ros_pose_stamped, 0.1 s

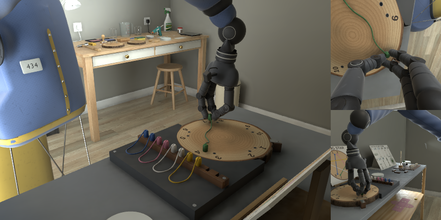R 700 164 33, -15 0 -99, -91 38 14, 0, tips 0 -10 175, 15 16 178, -15 -1 175. Camera 958 -666 397, -43 82 -38, 89 46 -1
pose: {position: {x: 0.7000, y: 0.1645, z: 0.0326}, orientation: {x: 0.556, y: -0.828, z: -0.044, w: 0.062}}
gripper: {position: 0.0000}
thumb: {thumb_x: 0.0000, thumb_y: -0.0101, thumb_z: 0.1748}
index: {index_x: 0.0152, index_y: 0.0159, index_z: 0.1781}
middle: {middle_x: -0.0152, middle_y: -0.0008, middle_z: 0.1747}

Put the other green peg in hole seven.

pose: {position: {x: 0.7001, y: 0.1645, z: 0.0309}, orientation: {x: 0.556, y: -0.828, z: -0.044, w: 0.062}}
gripper: {position: 0.0001}
thumb: {thumb_x: 0.0000, thumb_y: 0.0112, thumb_z: 0.1630}
index: {index_x: 0.0152, index_y: -0.0057, index_z: 0.1689}
middle: {middle_x: -0.0152, middle_y: -0.0117, middle_z: 0.1687}
